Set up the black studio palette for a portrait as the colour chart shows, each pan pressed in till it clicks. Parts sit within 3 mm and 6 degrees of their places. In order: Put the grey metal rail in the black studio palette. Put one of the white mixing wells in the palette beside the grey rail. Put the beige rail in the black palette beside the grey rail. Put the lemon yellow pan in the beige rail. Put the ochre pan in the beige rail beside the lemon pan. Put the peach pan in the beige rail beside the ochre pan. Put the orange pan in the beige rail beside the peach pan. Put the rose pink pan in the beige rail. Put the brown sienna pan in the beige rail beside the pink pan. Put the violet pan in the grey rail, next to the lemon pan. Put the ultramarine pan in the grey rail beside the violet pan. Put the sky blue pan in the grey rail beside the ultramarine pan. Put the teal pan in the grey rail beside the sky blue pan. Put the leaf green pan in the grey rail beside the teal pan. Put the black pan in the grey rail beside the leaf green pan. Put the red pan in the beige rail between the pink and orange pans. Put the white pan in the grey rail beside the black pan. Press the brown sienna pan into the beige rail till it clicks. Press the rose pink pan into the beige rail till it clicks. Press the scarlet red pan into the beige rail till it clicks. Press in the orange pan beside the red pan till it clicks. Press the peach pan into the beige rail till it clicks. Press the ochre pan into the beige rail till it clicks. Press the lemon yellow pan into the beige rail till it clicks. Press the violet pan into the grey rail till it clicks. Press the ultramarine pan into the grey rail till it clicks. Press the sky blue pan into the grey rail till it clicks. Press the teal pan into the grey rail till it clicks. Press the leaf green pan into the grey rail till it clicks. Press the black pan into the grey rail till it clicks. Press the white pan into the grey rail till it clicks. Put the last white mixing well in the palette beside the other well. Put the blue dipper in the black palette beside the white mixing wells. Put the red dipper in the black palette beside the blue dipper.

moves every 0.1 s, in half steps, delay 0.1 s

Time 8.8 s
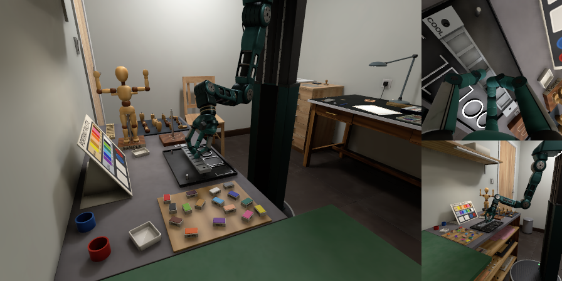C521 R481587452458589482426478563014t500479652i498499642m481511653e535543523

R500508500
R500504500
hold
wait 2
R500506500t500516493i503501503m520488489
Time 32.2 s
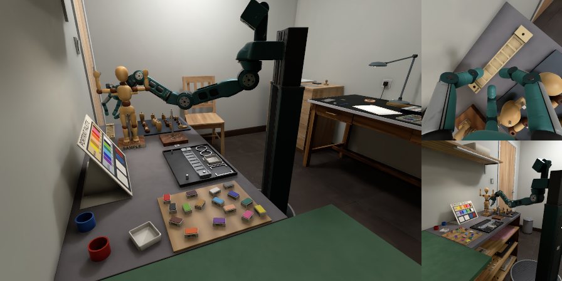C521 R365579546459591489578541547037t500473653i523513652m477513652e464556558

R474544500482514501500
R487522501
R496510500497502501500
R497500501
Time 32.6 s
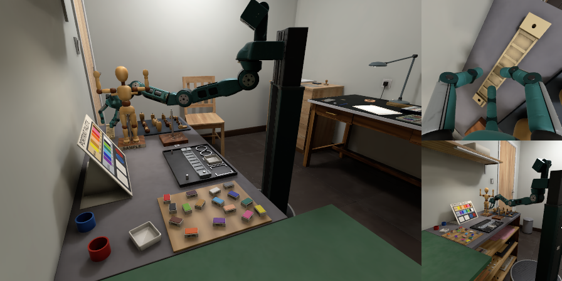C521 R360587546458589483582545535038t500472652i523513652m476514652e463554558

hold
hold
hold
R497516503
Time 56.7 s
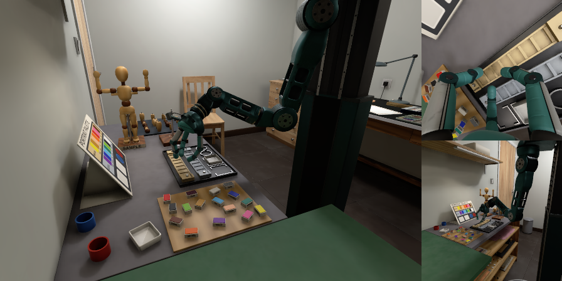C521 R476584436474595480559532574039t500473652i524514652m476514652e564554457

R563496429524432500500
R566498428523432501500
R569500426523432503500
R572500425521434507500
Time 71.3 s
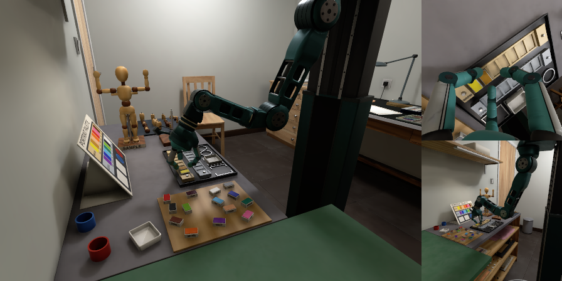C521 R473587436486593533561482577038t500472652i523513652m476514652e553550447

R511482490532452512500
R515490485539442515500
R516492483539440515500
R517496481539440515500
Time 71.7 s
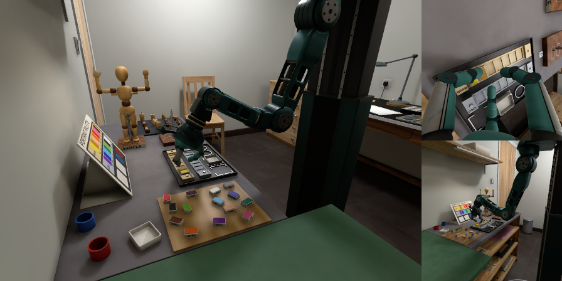C521 R475583433465582544535468588038t500472652i523513652m476514652e560552447

R517498481539440515500
R518498479539440515500
R518498479539440515500
R518500479539440515500
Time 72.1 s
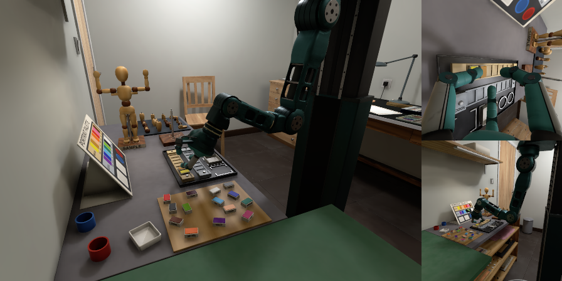C521 R477582429437565544502446584038t500472652i523513653m476514652e571554450

R520502480540440513500
R519500482540438513500
R520500480538438512500
R518502479538440512500
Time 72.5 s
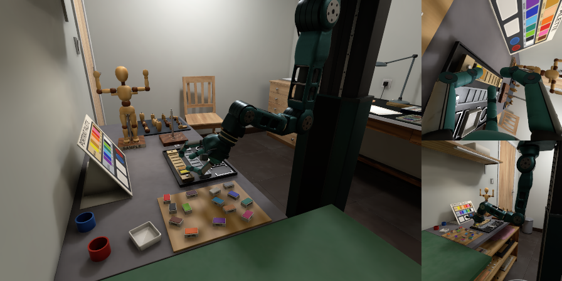C521 R481582425416547527476424560038t500472652i523513653m476514652e580555455

R518502479538440512500
R518502479538440512500
R518500479538438512500
R519502478540438513500
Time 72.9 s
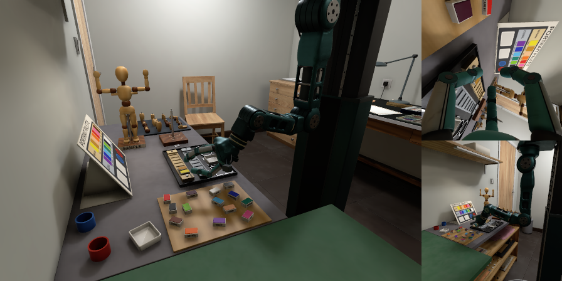C521 R483582421407537504466411530038t500472652i523513653m476514652e586555458

R519502478540438513500
R519502478540440513500
R517500477539440510500
R517500477539438510500
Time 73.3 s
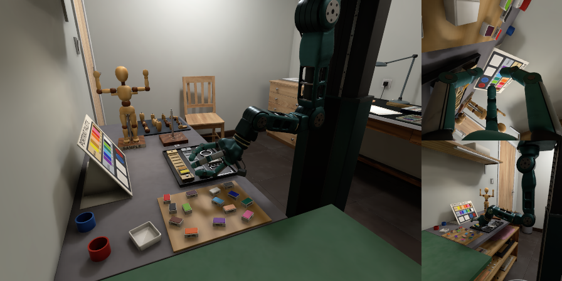C521 R488582415410532469472405484038t500472652i523513653m476514652e592555461

R517500475539438510500
R517502475541438511500
R516500472541440511500
R516500472541440511500
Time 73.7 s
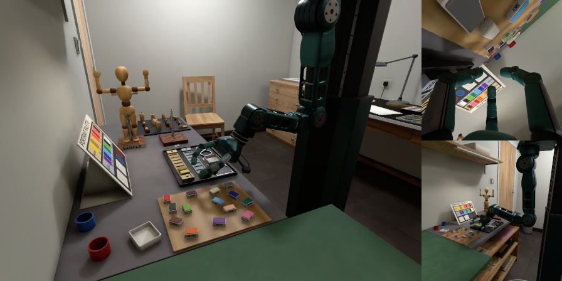C521 R492582409428539443493413450038t500472652i523513653m476514652e591555460

R517502470539438510500
R517502470540438509500
R520502469542440509500
R521500468542440509500
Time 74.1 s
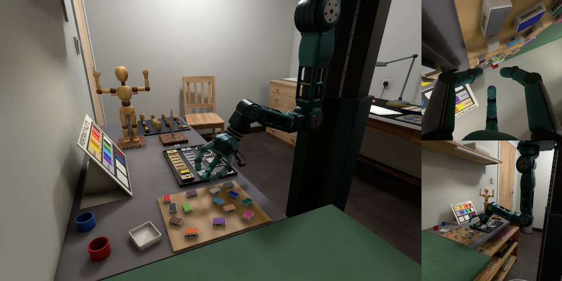C521 R496583402452553430524431432038t500472652i523513653m476514652e585555457

R519500467542440509500
R520500465542440509500
R520502463542440509500
R523502462541440507500
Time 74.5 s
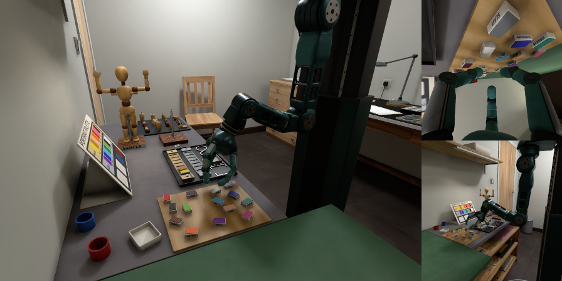C521 R501583395478571433558454432038t500472652i523513653m476514652e577555453

R524502460541440507500
R525502458543440508500
R526502455542440509500
R529504454540442509500
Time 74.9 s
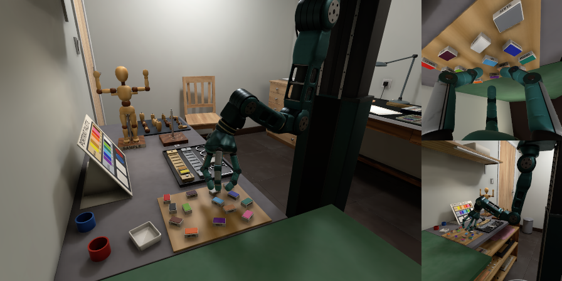C521 R506584388499588452585476453038t500472652i523513653m476514652e569554444

R529504454536448507500
R526504461529460504500
R520502469521472502500
R511502485510486502500
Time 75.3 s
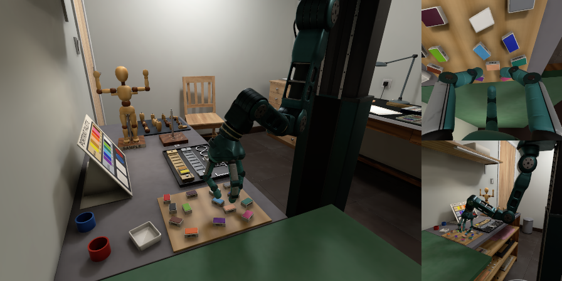C521 R512585380507597476597488480038t500472652i523513653m476514652e565551436

hold
R500500500500500500500
hold
hold
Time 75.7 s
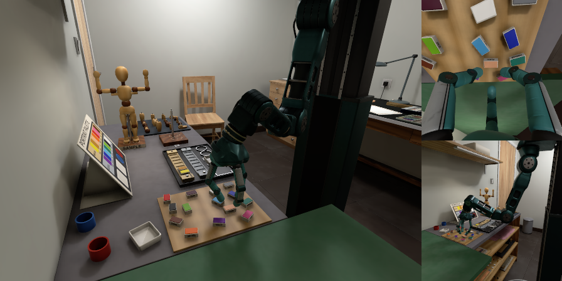C521 R513585378507597479598489483038t500472652i523513653m476514652e565551435

hold
R498518499
R497536497500498500500t500502500i498499500m502499500
R498534499t500507500i496497500m507496500
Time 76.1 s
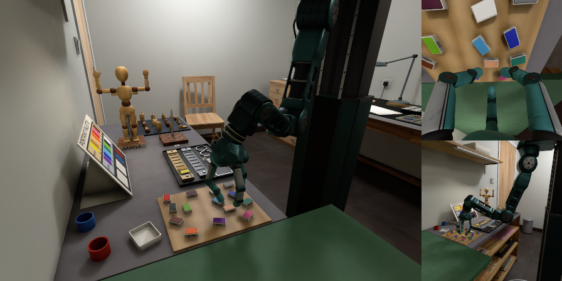C521 R512588378507597479598489483038t500472652i523513653m476514652e565551436

R498520499t500509501m504498501
Rt500504500i495497500m504498500
Rt500501500i498499500
Rt500502499i495497498m505497498
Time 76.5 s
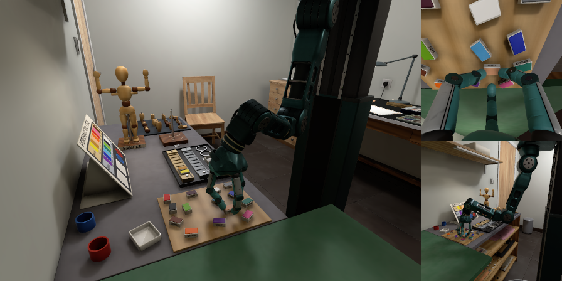C521 R512591378508597479598489484027t500479652i519511653m481511653e566551436

Rt500506497i491495495m509495496
Rt500508496i489494494m510494495
hold
hold
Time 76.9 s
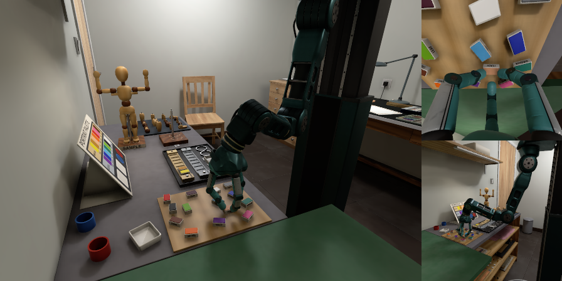C521 R512591378508597479598489484019t500479652i518511652m490506648e566552436

R500484500
R498470504
R485464520
R471470542
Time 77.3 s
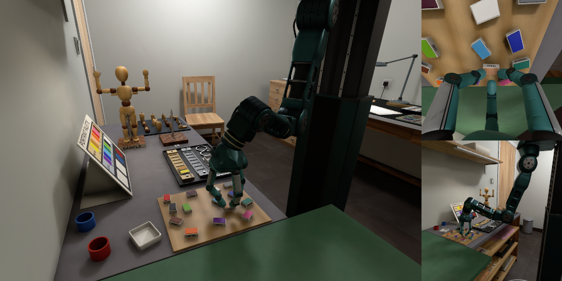C521 R512588379507597479598489484018t500479652i518511652m492505647e565551436

R453476569500498500500
R442484588
R436488597500498500500
R434492598500498500500
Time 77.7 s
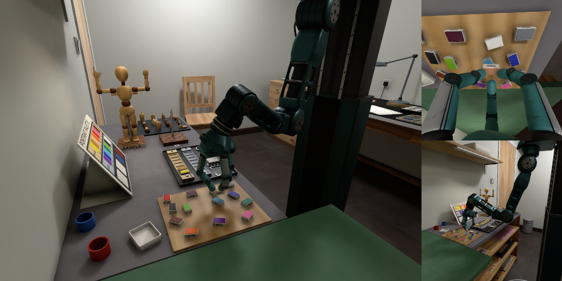C521 R502583393508597479598489485018t500479652i518511652m492505647e562552441

R431496599
R434498598502498501500
R434500598502496501500
R434502598
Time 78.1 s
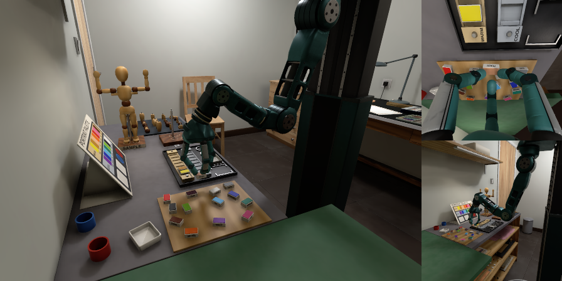C521 R489582413508597479598489487018t500479652i518511652m492505647e556551446

R434508598
R436510592500498500500
R449514576
R463516556
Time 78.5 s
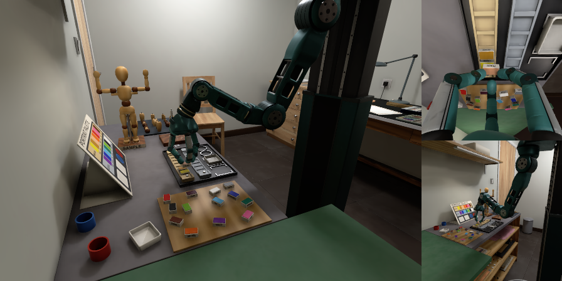C521 R475584433509597479599488489018t500479652i518511652m492505647e548548452

R480520531501500503500
R493522510
R499516502
R500506500502500501500
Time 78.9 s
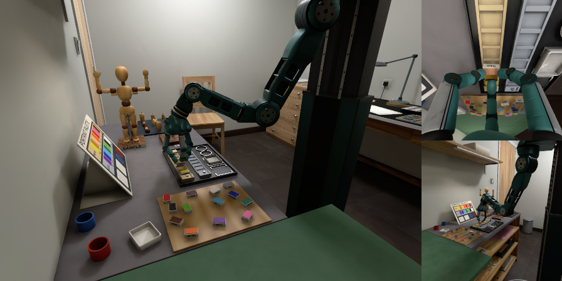C521 R472588438509597479599489489018t500479652i518511652m492505647e547548453

hold
hold
hold
R501504498500496500500
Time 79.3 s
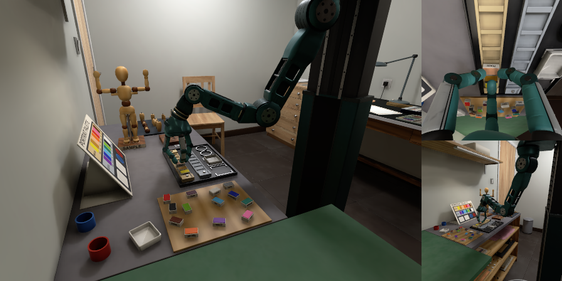C521 R472588438508598480599489489018t500479652i518511652m492505647e548548453

R501506498500494500500
R503508499
R502508501
R500510500
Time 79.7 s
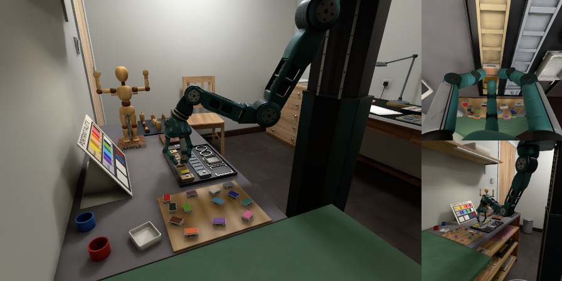C521 R472590438509598480599489491018t500479652i518511652m492505647e548548453

R500508500m499500501
Rt500505498i493496497m496502502
R500500500t500499500i500500499m489506504
R500498500t500494500i505503500m486508504
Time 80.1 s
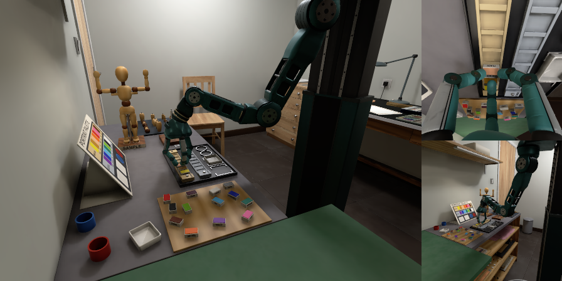C521 R472590438509598480599489491021t500479652i518511652m488507649e548548453

Rm488507503
R500496500t500495501i505503501
hold
hold
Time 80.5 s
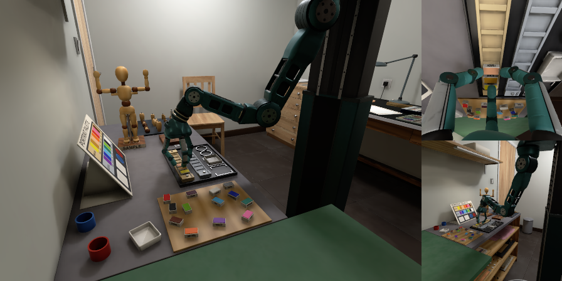C521 R472590438509598480599489491037t500473652i523513652m477513652e548548453

hold
R501482498
R502468494498502499500
R504464476498506499500
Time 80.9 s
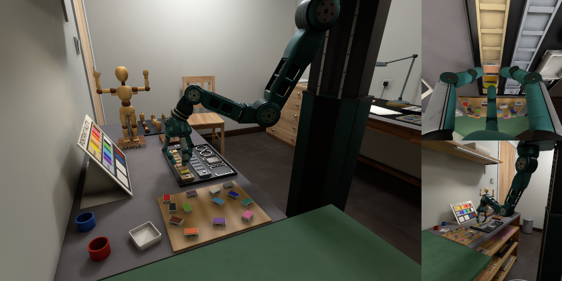C521 R472586438509597479599489491038t500472653i524514652m477514652e547548453

R509474454496510498500
R515480421494512498500
R521488398494514498500
R522494383494516498500
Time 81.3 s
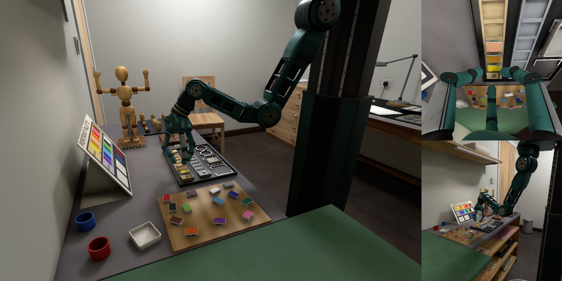C521 R475582423508597476598487483039t500472653i524514652m477514652e547548448

R525498382494516498500
R525502382494514498500
R522504383494512499500
R522506383494512499500
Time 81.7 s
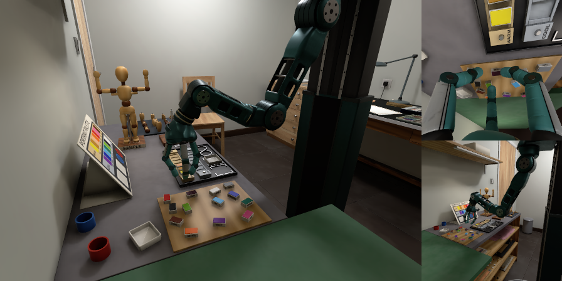C521 R480582399507596472595485474039t500472653i524514652m477514652e548547439

R522506383494512499500
R524506384496512498500
R524506384496510498500
R523506388496510500500
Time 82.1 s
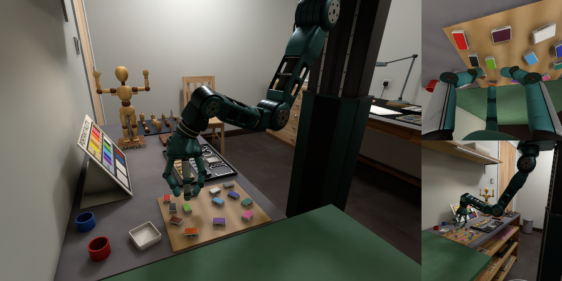C521 R484584378505595469593484467039t500472653i524514652m477514652e548544431

R521508396496508500500
R515506419496506500500
R511504444
R506502472
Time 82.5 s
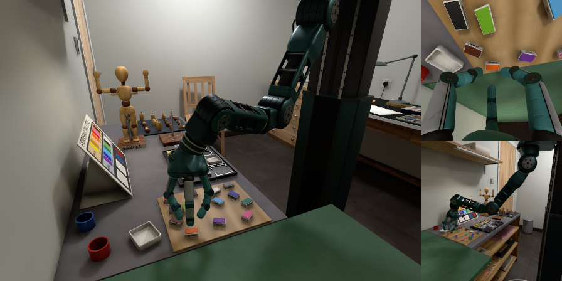C521 R487585358503594466591483463039t500472653i524514653m476514652e546538418

hold
hold
hold
hold
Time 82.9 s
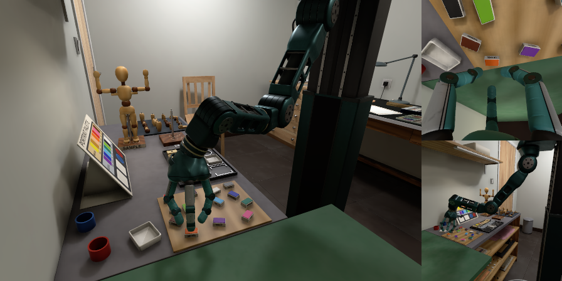C521 R488585357503594466591483463039t500472653i524514653m476514652e546538418

hold
R500518500500502500500
R500534500t500504500i498499500m502499500
R502534501t500506500i496497500m504498500
R500520500t500506500
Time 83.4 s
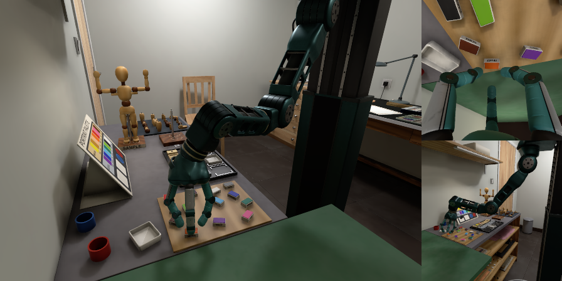C521 R488589357503594466591483462036t500474653i523513653m477513652e547538418

Rt500506500i495497500m504498500
R500502500i495497500m504498500
hold
Rt500504499i496498498m503498499
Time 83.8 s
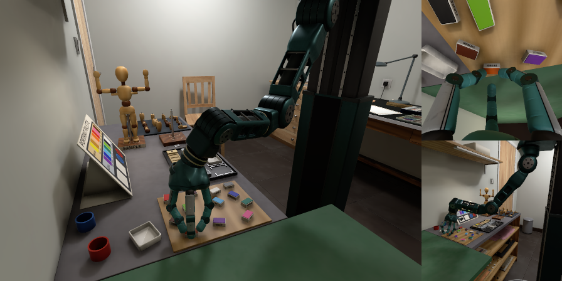C521 R488591357503594466591483462026t500480653i520511653m481511652e547538418

Rt500507497i492495496m506497497
Rt500509496i489494494m507496496
Rt500506497i493496496m502499498
Rt500507497i491495496m501500500
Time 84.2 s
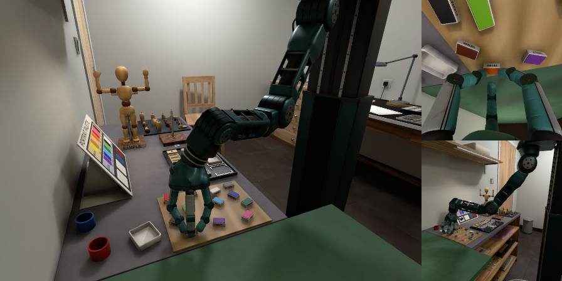C521 R488591357503594466591483462021t500480653i519511653m488507649e547538418

Rt500505498i494496497m497502502
hold
R500498500
R500486500
R498472504
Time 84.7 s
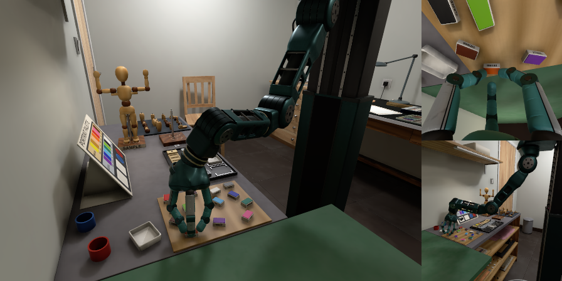C521 R488591357503594466591483462023t500480653i520511653m486508651e547538418

R494466519500496500500
R490472544500494500500
R483480573500492500500
R478484595500490500500
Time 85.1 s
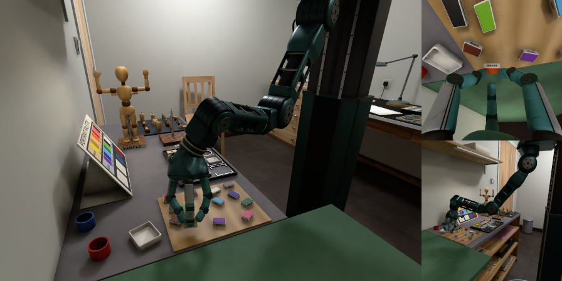C521 R486585362504594466592483465023t500480653i520511653m485508651e547540423

R475488607501490498500
R474490609501490498500
R474494609500490500500
R476496610500490500500
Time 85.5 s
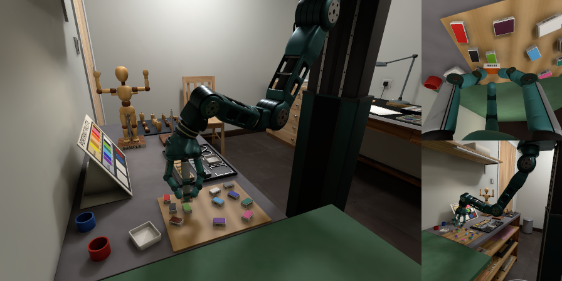C521 R482582384507594466594483471023t500480653i520511653m485508651e547545434

R476498610500490500500
R474498609500492500500
R474500609500492500500
R474502609502490501500
